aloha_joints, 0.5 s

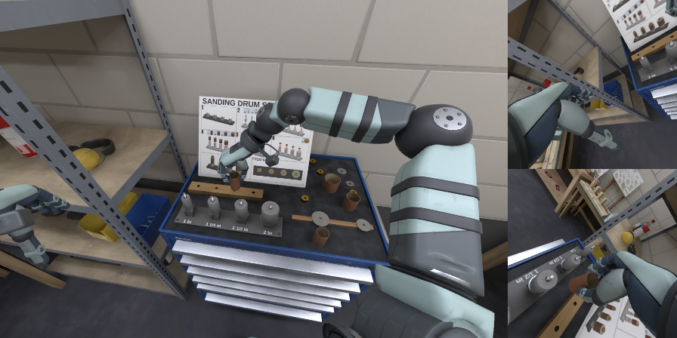R joints 130 43 62 100 44 -33 -86, 501 -132 157, -1 0 -100, 37 93 0, 23, tips 13 20 104, 20 55 105, 5 55 105, -8 36 47. L joints 169 45 60 126 73 -23 -12, 398 198 273, 1 -1 -100, -100 0 -1, 81, tips 13 10 103, 18 -89 104, 3 -89 105, -11 -90 102. Torso joints 770. Base. Camera 130 -33 549, 67 -29 -68, -39 -92 0
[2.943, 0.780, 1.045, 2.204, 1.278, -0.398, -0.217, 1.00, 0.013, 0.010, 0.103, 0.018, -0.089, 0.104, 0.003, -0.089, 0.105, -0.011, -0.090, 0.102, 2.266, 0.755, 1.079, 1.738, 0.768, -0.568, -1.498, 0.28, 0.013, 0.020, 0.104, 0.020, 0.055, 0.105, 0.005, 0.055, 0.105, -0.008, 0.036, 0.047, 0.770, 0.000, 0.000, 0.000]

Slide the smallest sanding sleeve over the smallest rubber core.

[2.945, 0.779, 1.046, 2.202, 1.279, -0.402, -0.218, 1.00, 0.013, 0.010, 0.103, 0.018, -0.089, 0.104, 0.003, -0.089, 0.105, -0.011, -0.090, 0.102, 2.185, 0.412, 1.185, 1.484, 0.743, -0.562, -1.353, 0.10, 0.014, 0.031, 0.101, 0.019, 0.048, 0.103, 0.005, 0.049, 0.103, -0.008, 0.036, 0.047, 0.769, 0.000, 0.000, 0.000]
